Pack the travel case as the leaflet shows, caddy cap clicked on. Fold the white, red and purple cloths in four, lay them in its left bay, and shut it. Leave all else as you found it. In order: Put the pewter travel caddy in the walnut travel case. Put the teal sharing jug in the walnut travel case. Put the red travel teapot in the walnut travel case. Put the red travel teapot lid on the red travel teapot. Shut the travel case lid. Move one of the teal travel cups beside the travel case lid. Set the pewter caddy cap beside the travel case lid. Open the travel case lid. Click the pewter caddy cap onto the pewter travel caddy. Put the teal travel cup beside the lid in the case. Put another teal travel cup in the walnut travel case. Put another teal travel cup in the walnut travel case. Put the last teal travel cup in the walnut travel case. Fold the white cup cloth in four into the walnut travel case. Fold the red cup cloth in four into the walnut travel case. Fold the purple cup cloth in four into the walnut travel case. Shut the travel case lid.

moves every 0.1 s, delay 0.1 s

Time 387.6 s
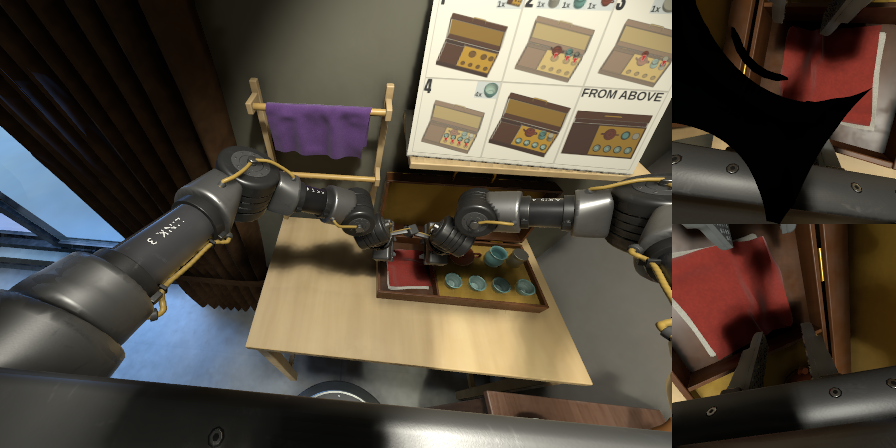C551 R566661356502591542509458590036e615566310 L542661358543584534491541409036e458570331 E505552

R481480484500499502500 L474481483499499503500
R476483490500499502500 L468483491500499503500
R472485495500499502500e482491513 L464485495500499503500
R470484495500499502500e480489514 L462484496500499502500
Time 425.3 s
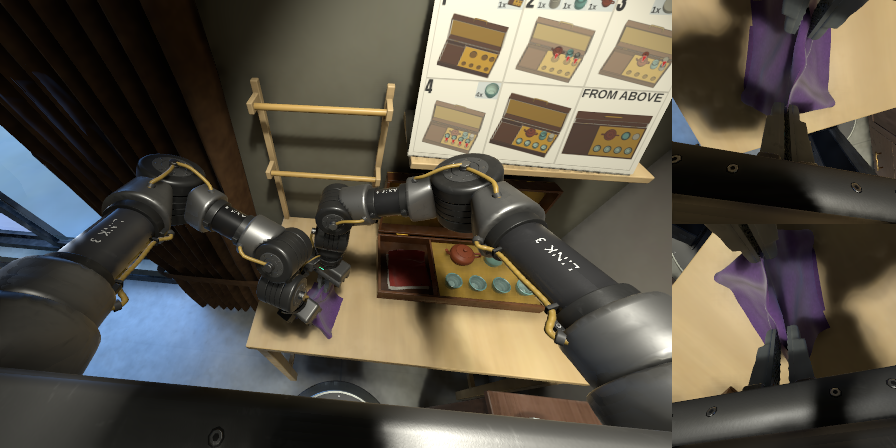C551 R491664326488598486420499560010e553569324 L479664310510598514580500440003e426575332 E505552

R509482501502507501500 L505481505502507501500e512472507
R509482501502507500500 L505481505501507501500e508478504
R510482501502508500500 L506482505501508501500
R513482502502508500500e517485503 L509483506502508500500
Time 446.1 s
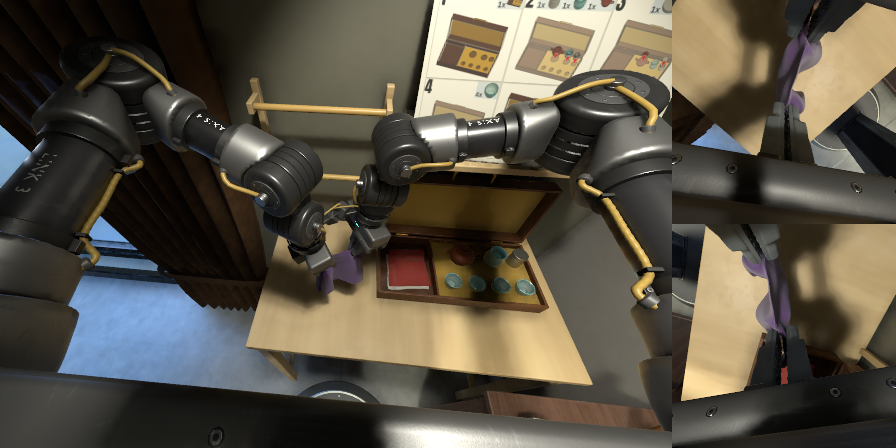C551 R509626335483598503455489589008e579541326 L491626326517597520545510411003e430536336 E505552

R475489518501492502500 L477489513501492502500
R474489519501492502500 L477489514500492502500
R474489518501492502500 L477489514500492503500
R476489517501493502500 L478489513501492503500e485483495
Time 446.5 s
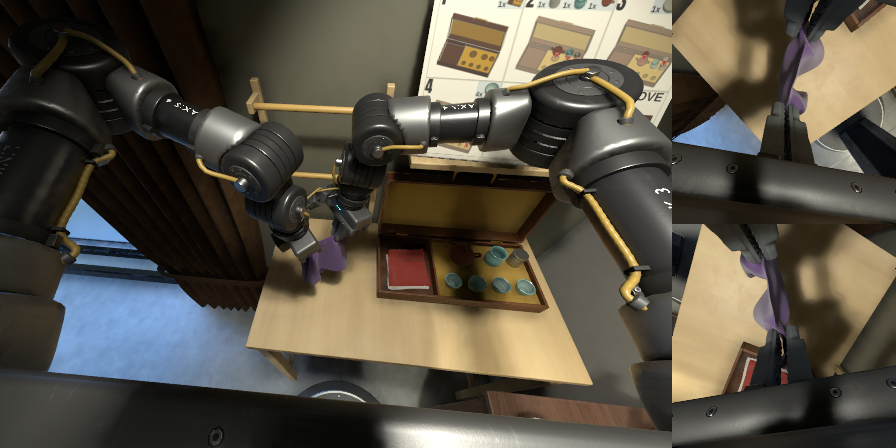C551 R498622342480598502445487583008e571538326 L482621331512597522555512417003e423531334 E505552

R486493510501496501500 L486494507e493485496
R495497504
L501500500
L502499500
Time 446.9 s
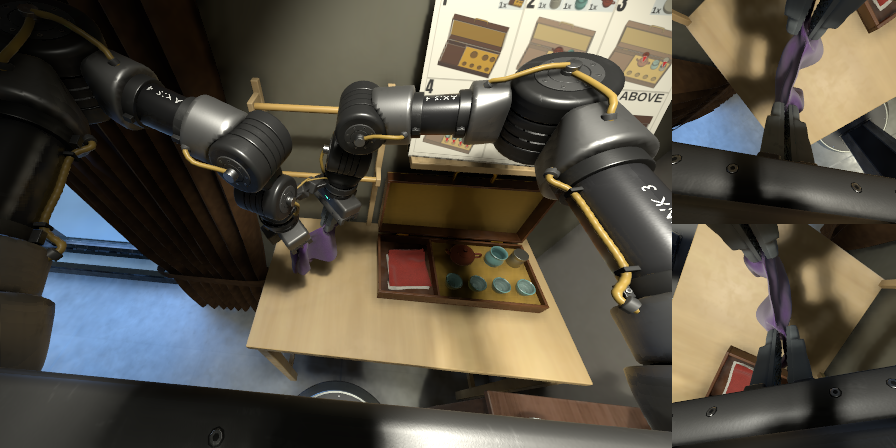C551 R493620346479598501441486580008e565537326 L477619334509597523559514420003e419526333 E505552

hold
hold
hold
R499500499 L499500499
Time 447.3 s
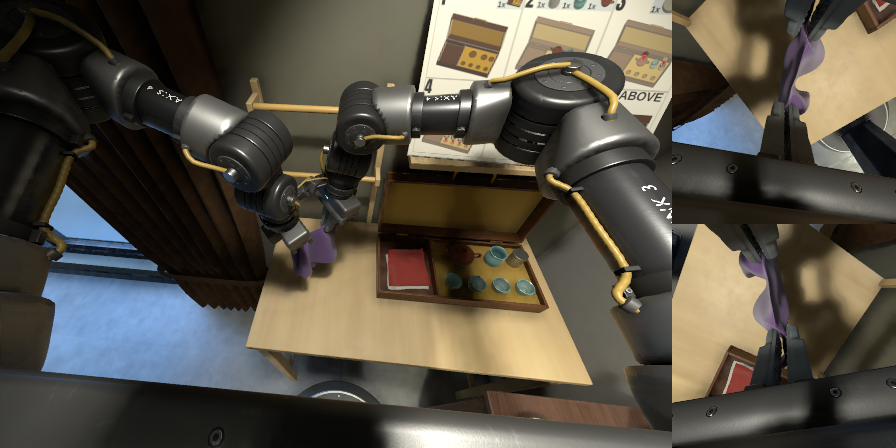C551 R493620346479598502441486580008e564537326 L477619334508597523559514420003e419526333 E505552

hold
L500500500
hold
hold
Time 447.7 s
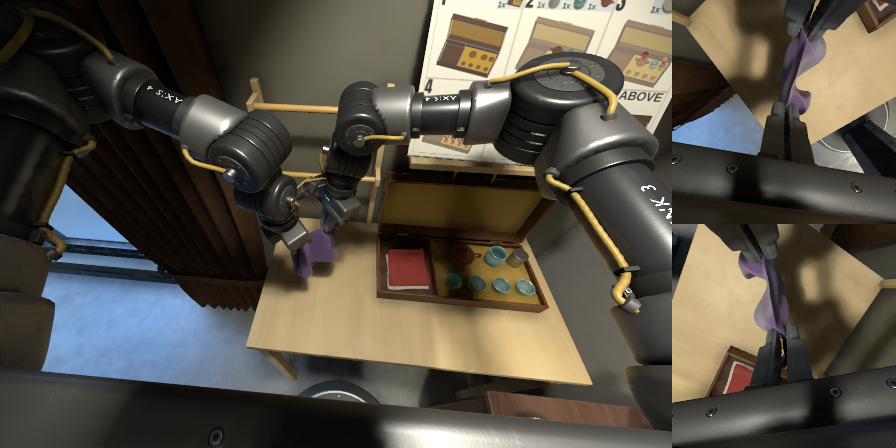C551 R493620346479598502441486580008e564537326 L477619334508597523559514420003e419526333 E505552

hold
hold
hold
hold
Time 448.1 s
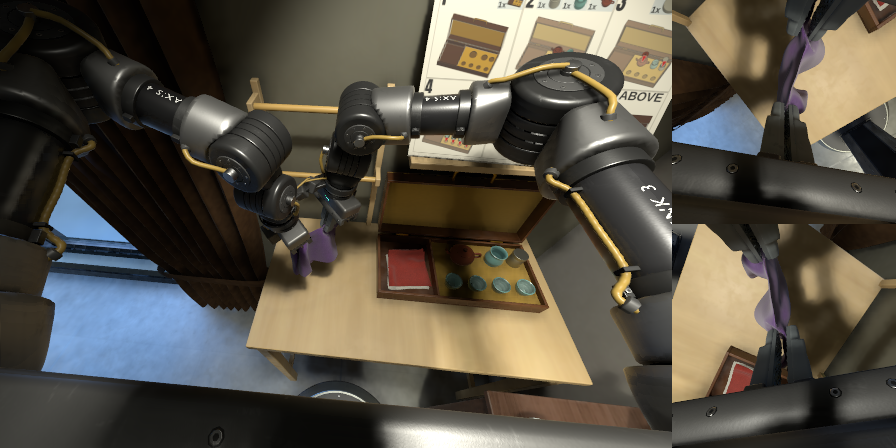C551 R493620346479598502441486580008e564537326 L477619334508597523559514420003e419526333 E505552

hold
hold
hold
hold
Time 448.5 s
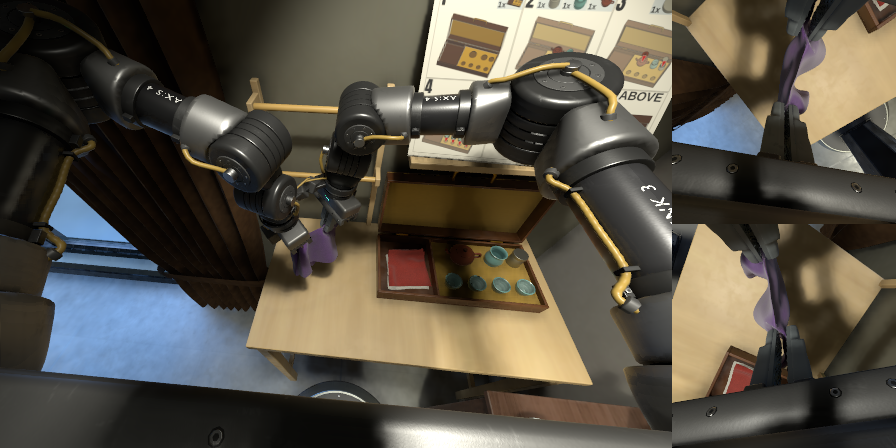C551 R493620346479598502441486580008e564537326 L477619334508597523559514420003e419526333 E505552

hold
hold
hold
hold
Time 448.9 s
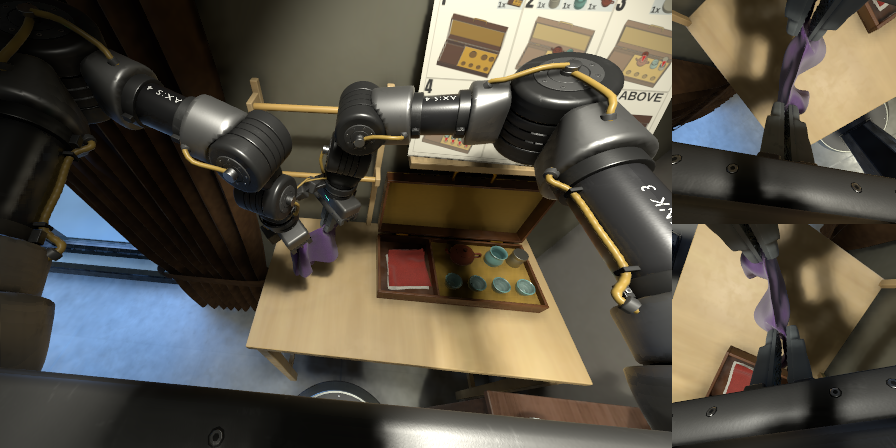C551 R493620346479598502441486580008e564537326 L477619334508597523559514420003e419526333 E505552

hold
L500500500500500500540
L500500500500500500540
L500500500500499500540
L500499499500499500540
L500499499500500500529
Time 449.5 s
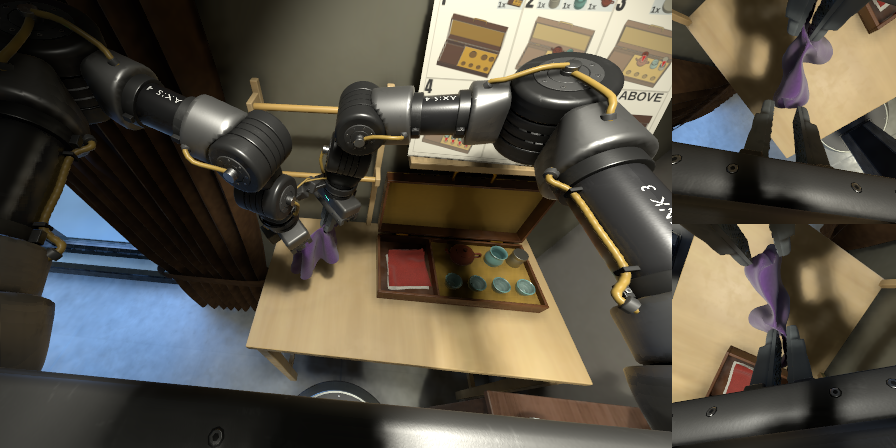C551 R493620346479598502441486580008e564537326 L477619334508597523559514421029e419526333 E505552

hold
L500500500
hold
hold
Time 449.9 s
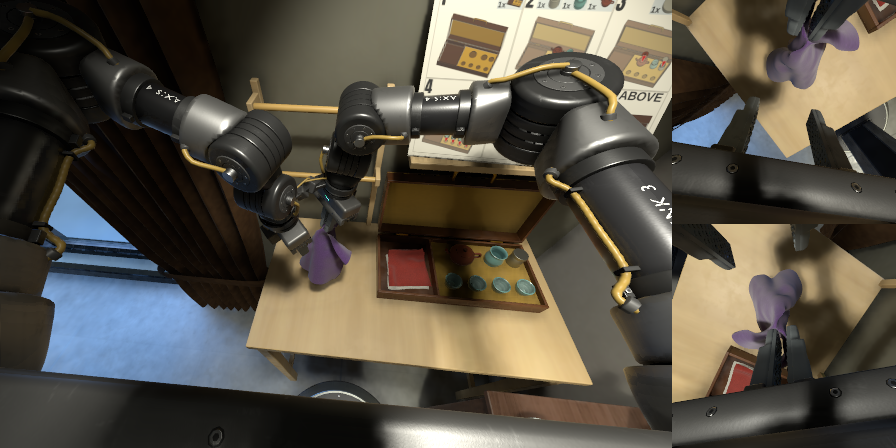C551 R493620346479598502441486580008e564537326 L477619334508597523559514421050e419526333 E505552

hold
hold
hold
L501500500
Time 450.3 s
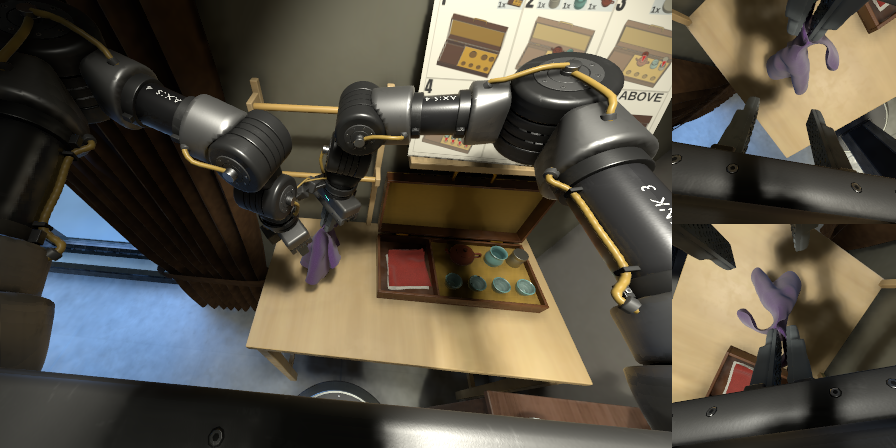C551 R493620346479598502441486580008e564537326 L477619334508597523559514421050e419526333 E505552

hold
hold
hold
hold
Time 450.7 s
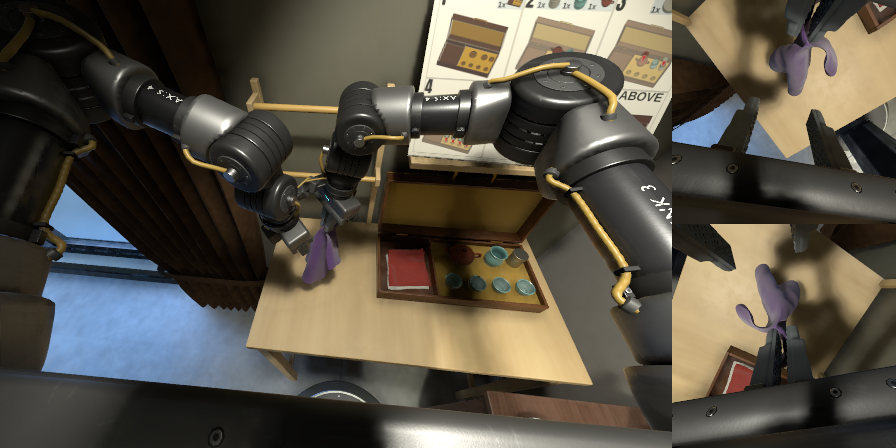C551 R493620346479598502441486580008e564537326 L477619334508597523559514421050e419526333 E505552

L497498498500501499500
L493496496500503499500
L491495495500504499500
L491496495501503499500
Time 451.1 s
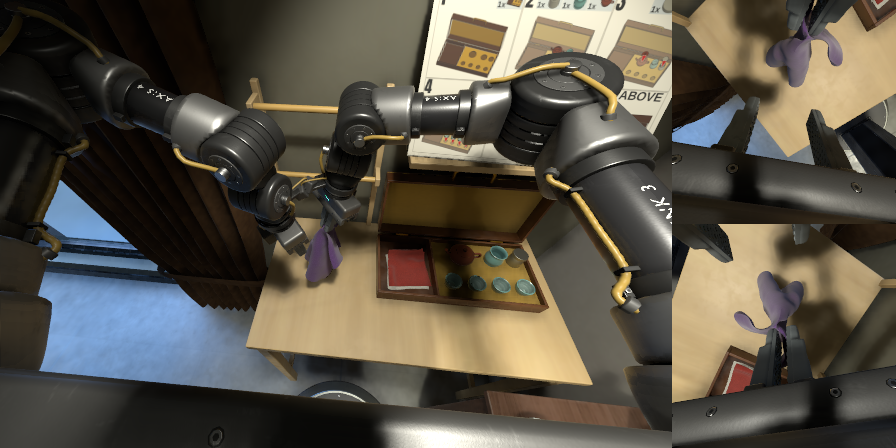C551 R493620346479598502441486580008e564537326 L475618333510597523557514419050e417526332 E505552

L491496495501503499500
R500500501500499500500 L491497496500504500500
R500499504501494499500 L487501499500508500500
R499499508501490498500 L482505501501511500500
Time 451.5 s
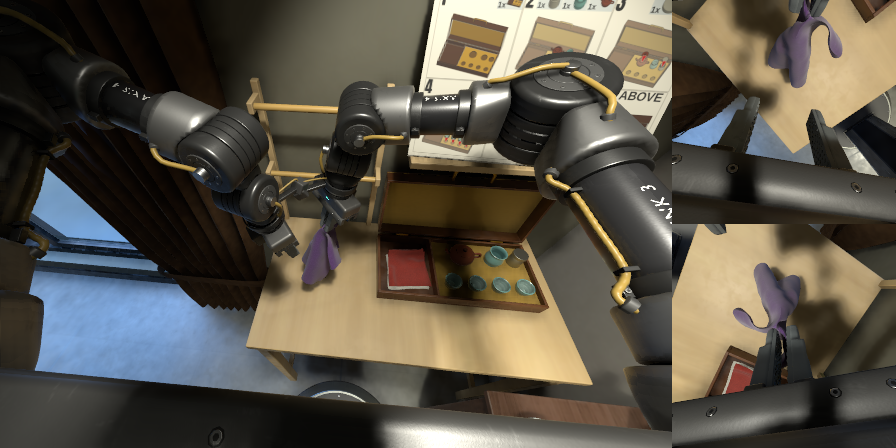C551 R493620346479598501440486579008e564537326 L472617331512596523553514416050e412525331 E505552

R498499511501488497500 L478508502501513500500
R498499511501487496500 L477509503501513500500
R498499510502487497500 L478508504501513500500
R500499510502487497500 L479508503501514500500
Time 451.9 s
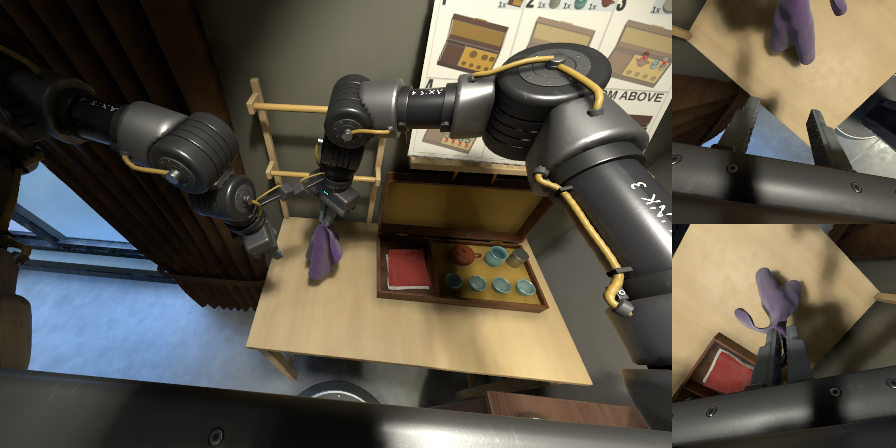C551 R493619350483599499427488567008e559535326 L464620332516596522537515408050e399530327 E505552

R500499510502487497500 L480508503501514500500
R500499511502487497500 L480508503501513500500
R499499511502487497500 L479508503501513500500
R499498511501487497500 L479508502500513499500
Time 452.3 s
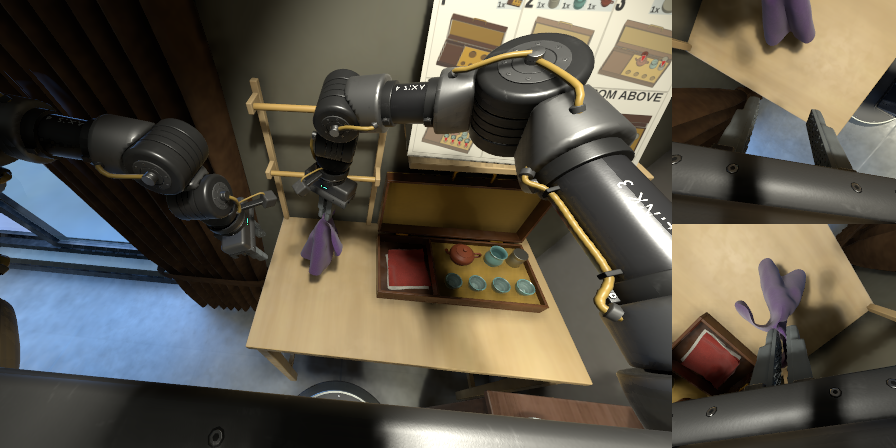C551 R492619355487599499415489552008e553532325 L455623334520596520518516403050e385536321 E505552

R498498510501487497500 L479508502500513499500e474508481
R499499510501488497500 L480507503501513500500
R500499506501492498500 L488504502501509500500
R501499503501497499500 L496501500
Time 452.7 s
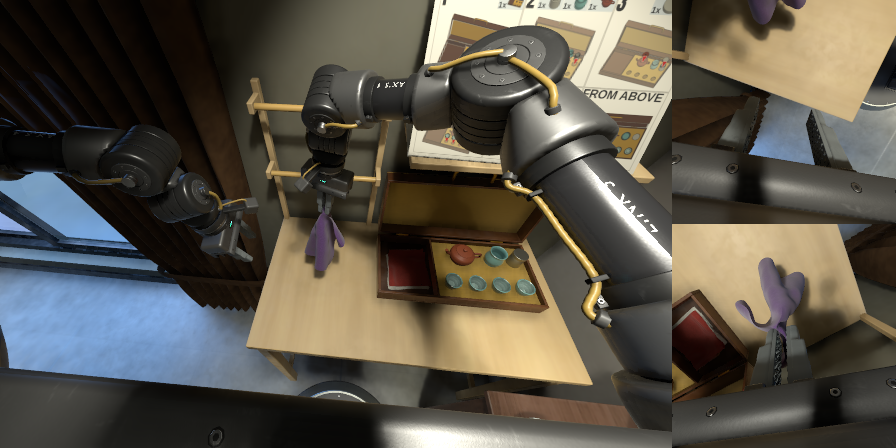C551 R492619359492600499407493536008e546531323 L447627335524596517500517401050e374540314 E505552

R501500501
R501500500
hold
hold
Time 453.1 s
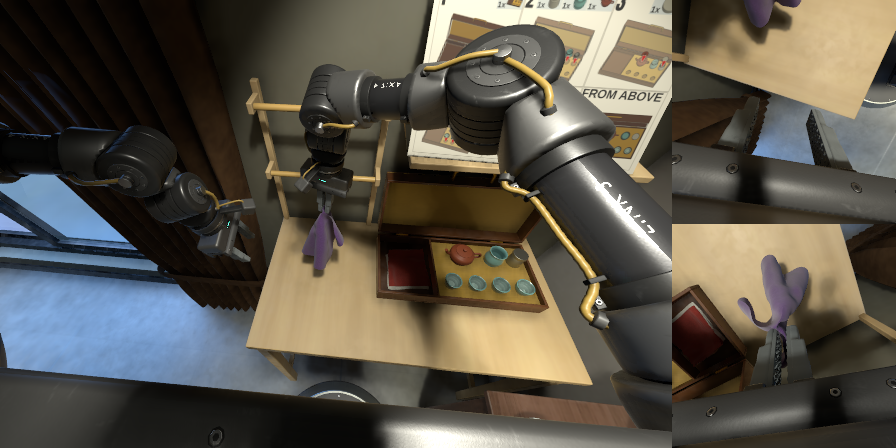C551 R492618359492600499406493535008e544531323 L446627334525596516499517401050e372540312 E505552

L499500500
hold
hold
hold
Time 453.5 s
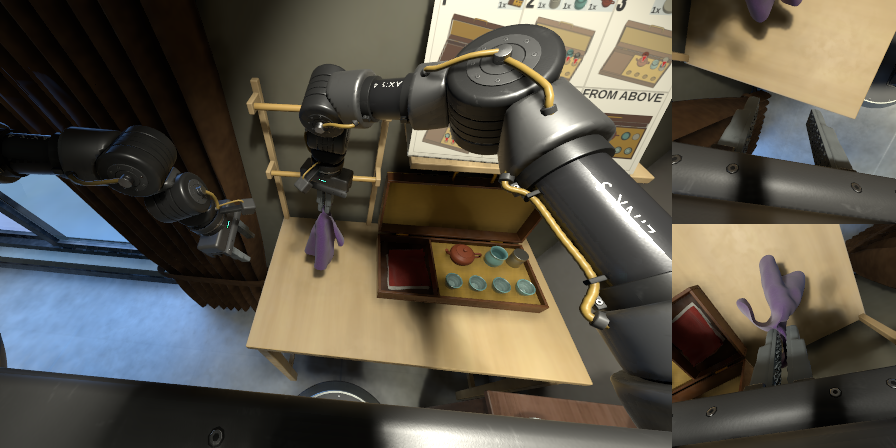C551 R492618359492600499406493535008e545531323 L446627335525596516499517401050e372540312 E505552

hold
hold
hold
hold
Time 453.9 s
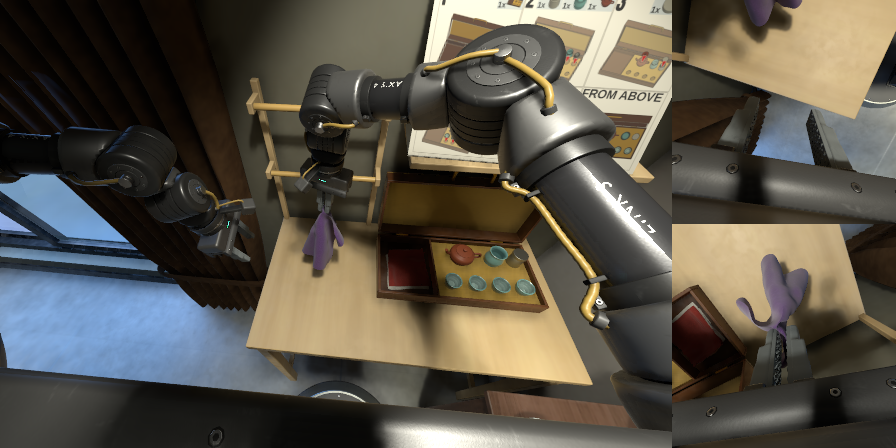C551 R492618359492600499406493535008e544531323 L446627335525596516499517401050e372540312 E505552

hold
hold
hold
hold
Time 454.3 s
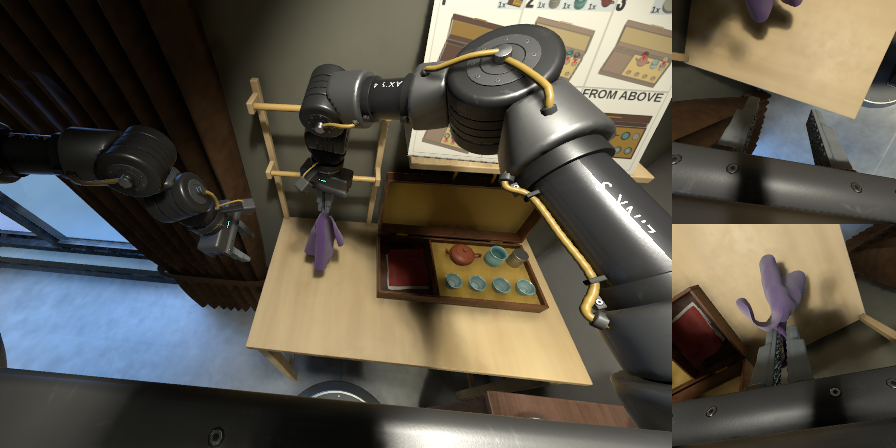C551 R492618359492600499406493535008e544531323 L446627335525596516499517401050e372540312 E505552

hold
hold
hold
hold
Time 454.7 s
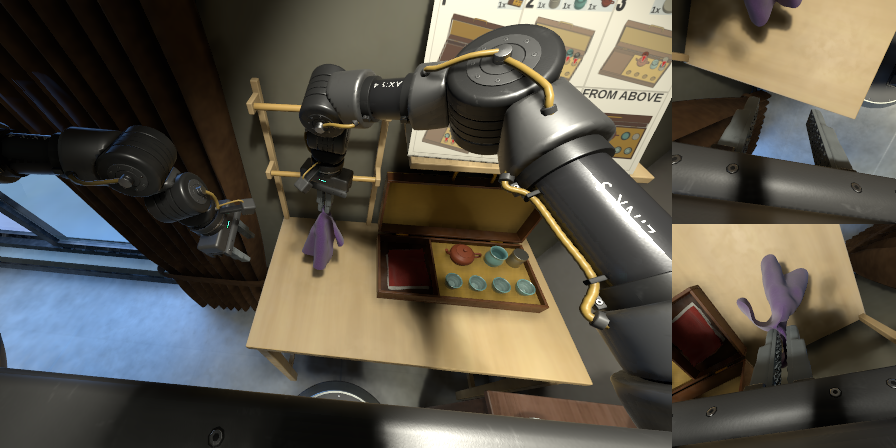C551 R492618359492600499406493535008e544531323 L446627335525596516499517401050e372540312 E505552

hold
hold
hold
hold
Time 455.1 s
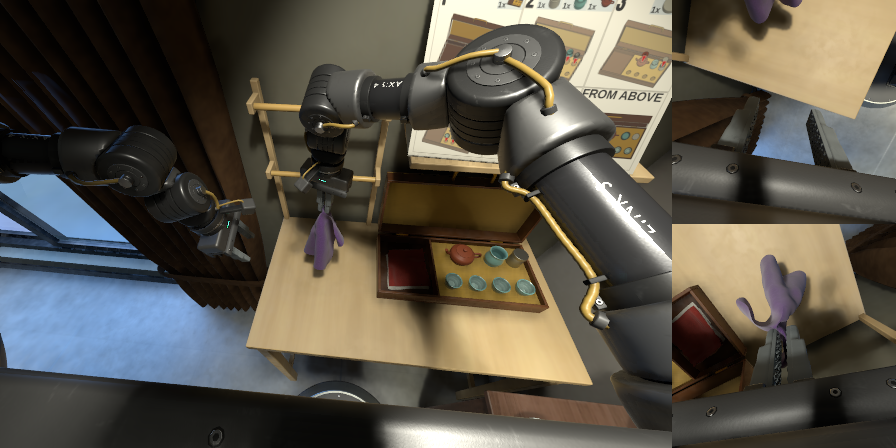C551 R492618359492600499406493535008e544531323 L446627335525596516499517401050e372540312 E505552

hold
R501500497500493500500 L502502500499500497496
R501500494500487500500 L503504500499500494500
R501499493500484499500 L503505500499501492500
R501499492500483499500e499489497 L503505500499501492496
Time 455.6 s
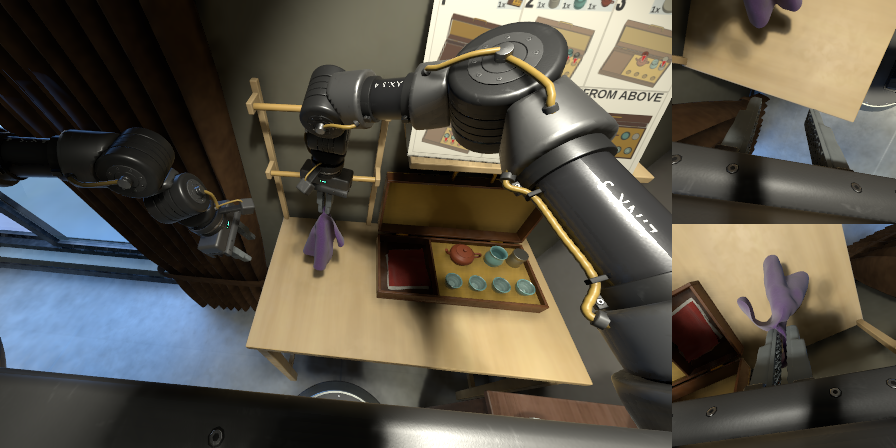C551 R492618358492600498404493526008e545530323 L447628335528595515500516401046e370542311 E505552

R501499492500483499500e500489497 L503505500498501492500
R501499492500483500500e500492498 L503504500498500492500
R501499493500484500500e500495499 L504504500499500492500
R502499493501484500500 L504504501499501492500
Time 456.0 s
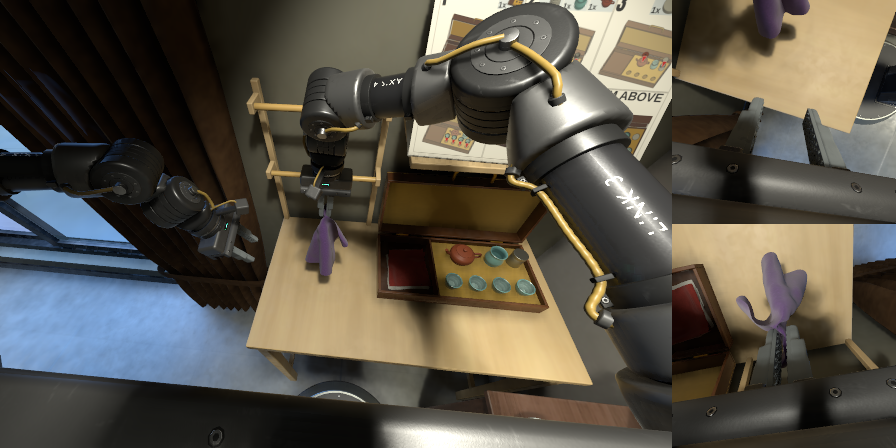C551 R492618355494600497400494502008e544526322 L448630335539591513500514401042e366547307 E505552

R501499493501483499500 L504505500498501492500
R501499493500483499500 L503505501498501492497
R501499492500484499500 L503504500499501492500
R501499492500483500506 L503504500499500492500
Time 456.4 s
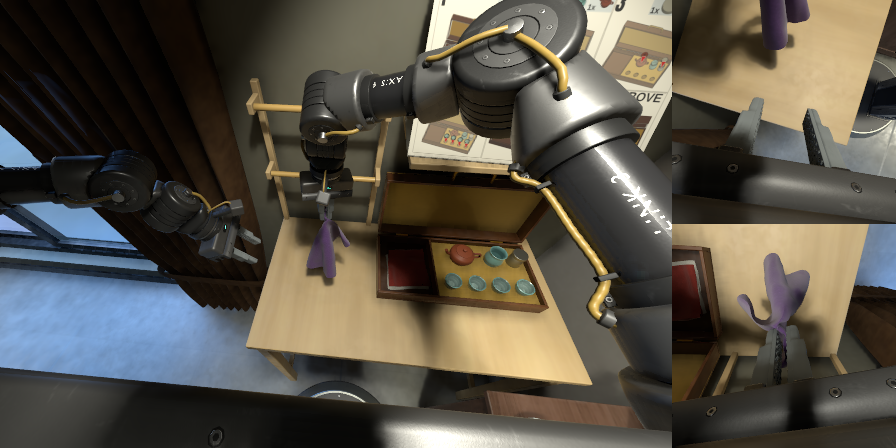C551 R493618352495600497402495479008e544524321 L449632335549587510501512401042e363551303 E505552

R501499493500483500500 L503504500499500492500
R502499493500483499500 L504504500498501492500
R501499493501484499506 L503504501498501492500
R501499493501483500506 L503504500499501492500
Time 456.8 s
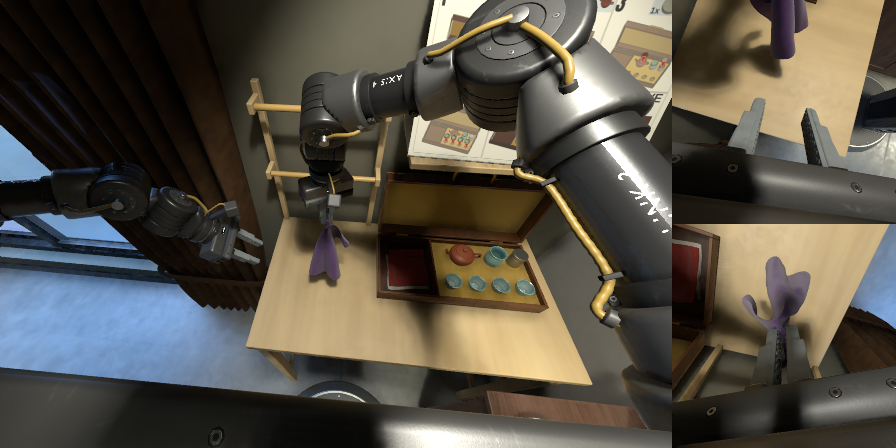C551 R493618349497600496410496456004e543522321 L451633335558581508501510400039e360554300 E505552

R501499493500483500506 L503504500499500492500
R502498493500484500506 L505504500499500492500
R501498493501484500500 L505505500499499492500
R502498493501483500500e503498500 L505505500498499492500
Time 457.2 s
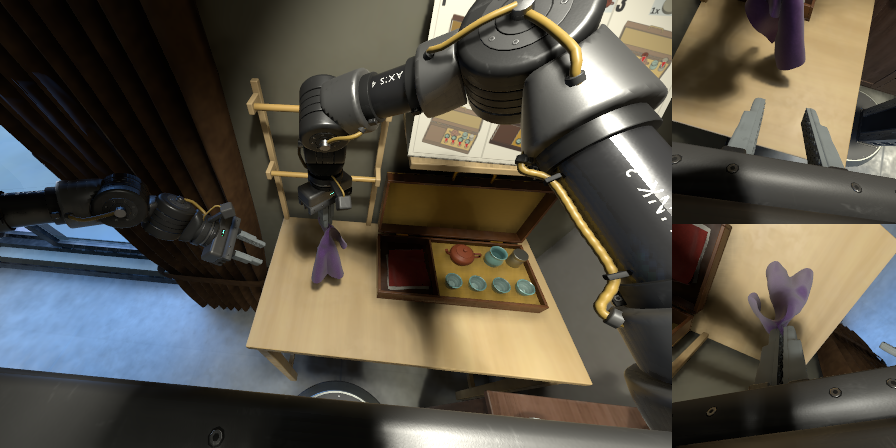C551 R493617346499600496423496436002e543519320 L452635335567574506501508400039e359558297 E505552

R501498493501483500500e503499500 L505504500498500492500
R501498493500483500500 L505504500499500492500
R501498493500483500500 L505505500499500492500
R501498492501483500500 L504504500499499492500
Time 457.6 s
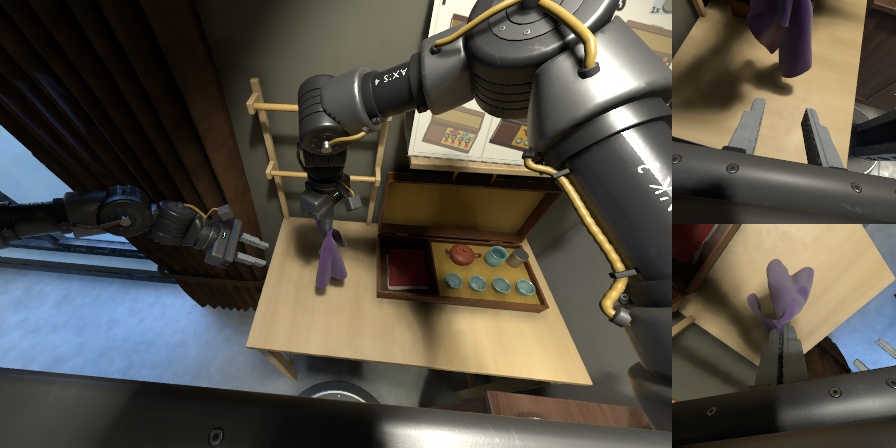C551 R494616344499600497441497420002e544517319 L454637335575566505502505400039e358562296 E505552

R501499492501484500500 L505504500499499492500
R501498493500484500500 L505504500499500493500
R501498493500483500500 L505504500499500492500
R502498493501483500500e503496499 L505504501499499492500
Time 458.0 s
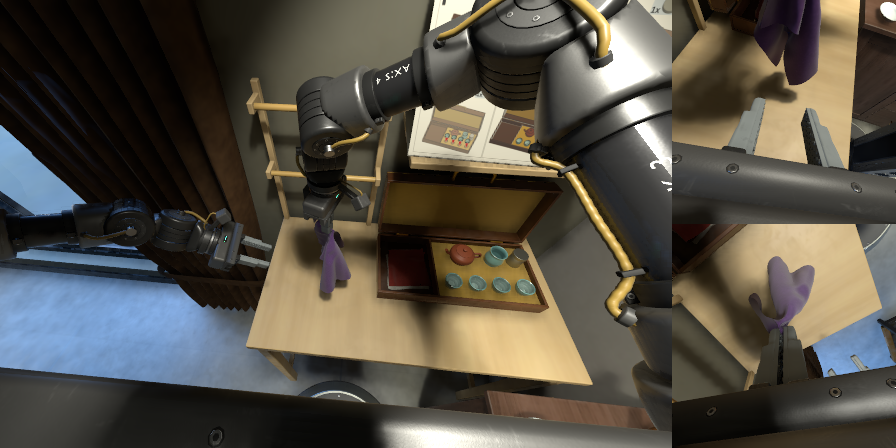C551 R494616341500600498461498408002e544514318 L456639336582558505503503400039e359566295 E505552

R502499493501484500500e505500501 L504505500498499492500
R501498493501484500500e504499501 L504504500498500493500
R501498493500483500500e501496499 L505504500499500493500
R501498494500484500500e500494497 L505504500499500493500
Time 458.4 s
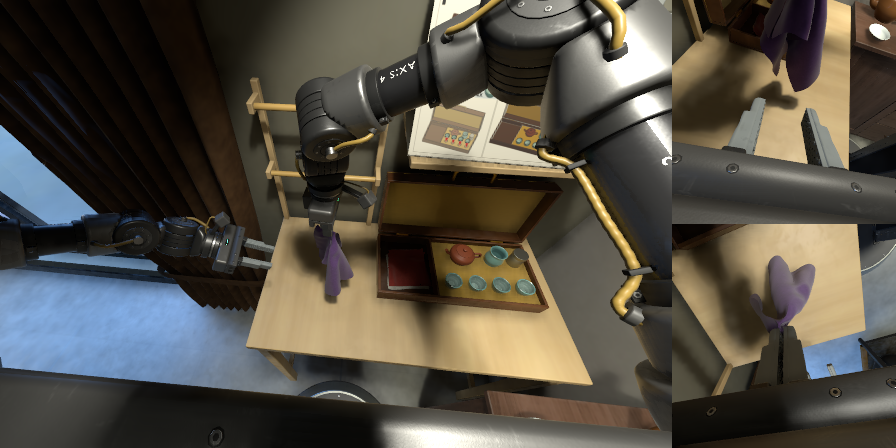C551 R495615338500600499484499401002e545513318 L458641336587548504504501400039e359570295 E505552

R501500496500490500500 L503503500499500495500
R500499498
hold
hold
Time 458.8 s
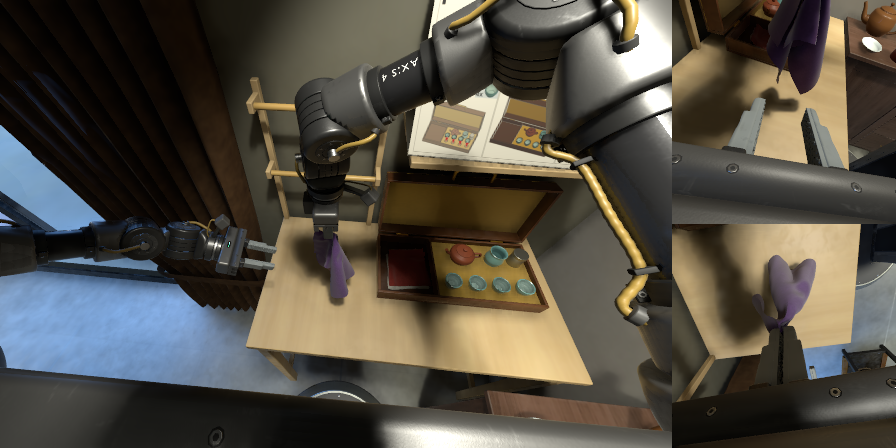C551 R495615336501600499499499400002e545512317 L459641336591542503504499400039e360573295 E505552

hold
hold
hold
R501500500
